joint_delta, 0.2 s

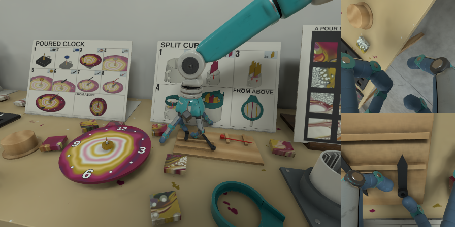R joints 78 56 -108 84 97 -52 41, 481 -337 861, -2 0 -100, 100 -1 -2, 22, tips 0 -18 111, 97 0 108, 0 17 111, -94 0 110. L joints 36 37 -30 120 36 -99 87, 481 203 1005, 50 -9 -86, -74 -57 -36, 32, tips 0 26 122, 19 0 91, 0 -20 123, -19 0 91. Torso joints 529. Base. Head -34 27. Camera 153 -50 1153, 74 -49 -45, -55 -83 0

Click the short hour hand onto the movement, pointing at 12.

R500510498517492502485501t500500500i499500500m500500500r497500497 L500500500500500500500499t500499499i500500500m500500500r500500500 B500500500 E500500
